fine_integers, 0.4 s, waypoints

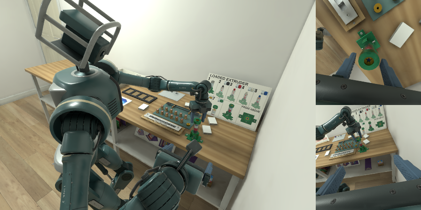R 370 -353 1129, 54 73 -41, 78 -62 -7, 110. L 573 69 940, 1 1 -100, 100 3 1, 55. Base. Camera 219 -679 1510, 14 84 -52, 99 -13 4
36967,-35292,112949,-20662,-9483,-12883,11000,57273,6877,93956,21848,22567,136,5481,0,0,0

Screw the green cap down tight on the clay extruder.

36992,-35302,112928,-20662,-9484,-12883,11000,57285,6921,93956,21836,22576,133,3281,-27,2,0
